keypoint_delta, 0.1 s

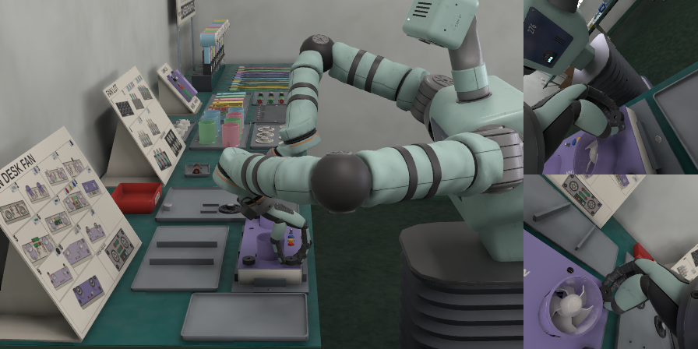R -21 564 1569, 0 100 0, -97 0 26, 17, tips 11 24 104, 21 53 105, 5 54 105. L 47 564 1313, 0 100 1, -97 0 -25, 17, tips 15 -24 104, 20 -54 106, 4 -51 105. Base. Camera 618, 0 29 96, 100 1 0

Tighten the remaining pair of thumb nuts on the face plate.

R500500501505500500496500503t501500500i500502500m500502500 L501500499495499499503499500t499500500i500498500m500498500 B500500500
